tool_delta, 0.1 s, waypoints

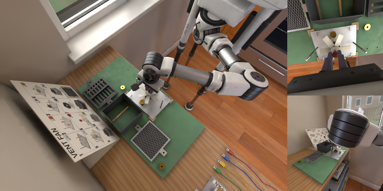R 41 688 326, 0 100 1, -77 0 63, 17. Base. Camera 1625, 2 92 40, 100 -2 0

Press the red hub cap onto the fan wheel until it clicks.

R502501508500500500483 B500500500
